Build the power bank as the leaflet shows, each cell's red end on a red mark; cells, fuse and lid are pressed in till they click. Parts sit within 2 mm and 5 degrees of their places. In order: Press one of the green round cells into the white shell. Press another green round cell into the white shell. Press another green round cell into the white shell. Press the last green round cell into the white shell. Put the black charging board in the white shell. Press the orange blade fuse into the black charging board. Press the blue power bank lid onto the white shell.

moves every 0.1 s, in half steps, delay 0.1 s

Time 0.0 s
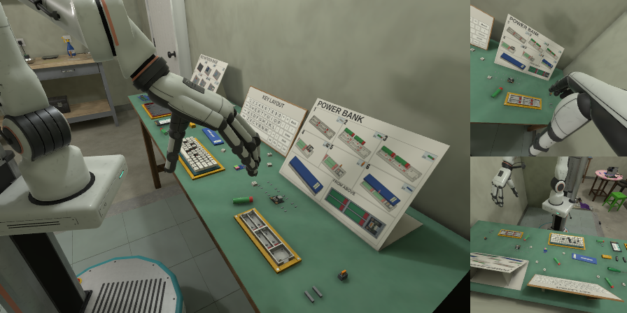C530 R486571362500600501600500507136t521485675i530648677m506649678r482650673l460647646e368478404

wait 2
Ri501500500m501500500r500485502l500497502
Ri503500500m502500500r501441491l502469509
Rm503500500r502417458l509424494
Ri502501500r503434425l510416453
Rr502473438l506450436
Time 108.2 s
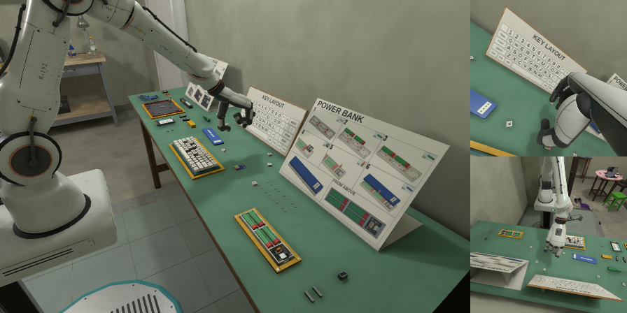C530 R499610490501600500592499539030t523530657i523602658m509561605r486557594l470555585e413490407

R431498604
R431500604
R431500604
R433502603
R440520594
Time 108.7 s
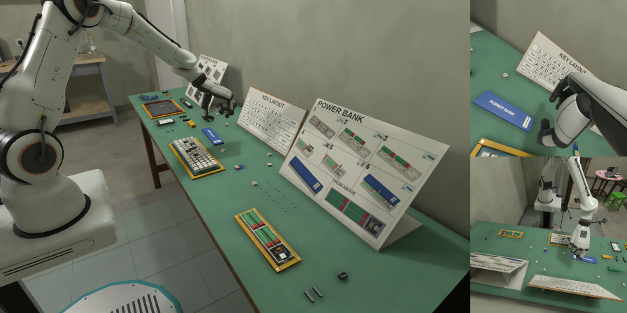C530 R480610519500600499593500537030t523530657i523602658m509561605r486557594l470555585e409497422

R452554574
R468580546
R487580519
R498566502504500501500
R501544496
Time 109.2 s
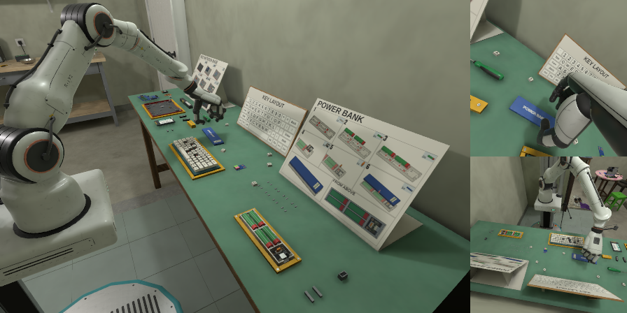C530 R469625537500600498593500538030t523530657i523602658m509561605r486557594l470555585e408510436

R501524494
R499508496
hold
hold
hold
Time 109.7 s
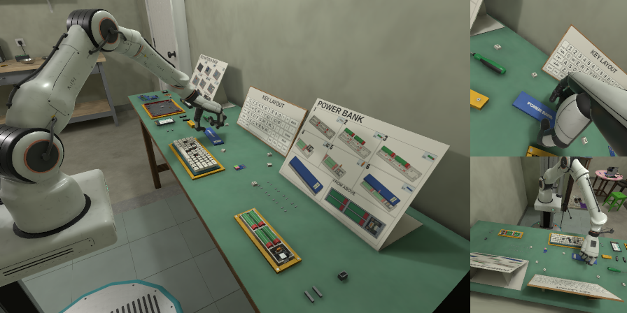C530 R469632537500600500593500538030t523530657i523602658m509561605r486557594l470555585e409512438

hold
hold
R501496496
hold
R501496496
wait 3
R499502496
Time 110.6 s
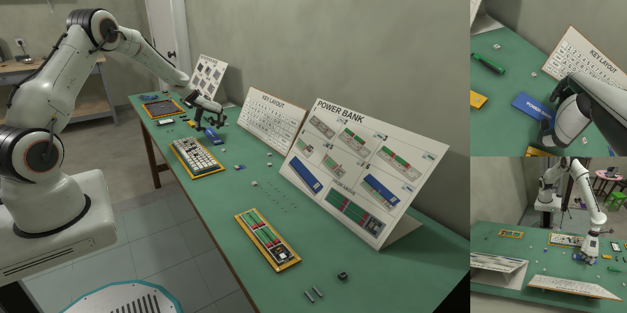C530 R470631536500600500593500538030t523530657i523602658m509561605r486557594l470555585e409512438

R499506496500498500500
R501510496
R501510496
R501510494500498500500
R501508494
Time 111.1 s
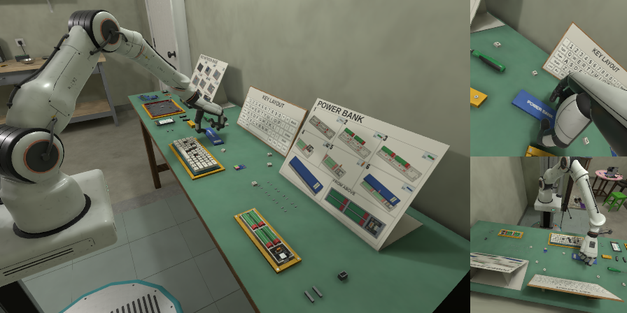C530 R470634536500600500592500539030t523530657i523602658m509561605r486557594l470555585e409513438

R501508496
R499508496
R499508496
R500508498
R500510498
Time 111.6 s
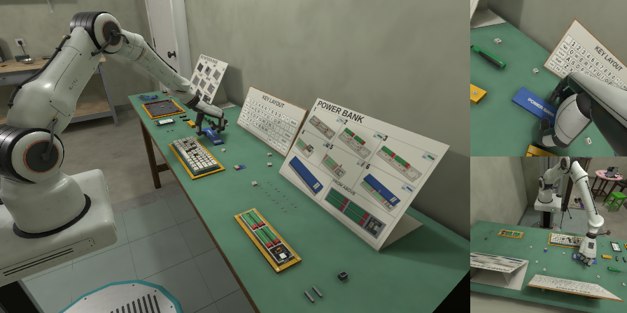C530 R470637535500600500592500539030t523530657i523602658m509561605r486557594l470555585e410514439

R498508498
hold
hold
Rt500501499i500500499
Rt501505498i501496498
hold
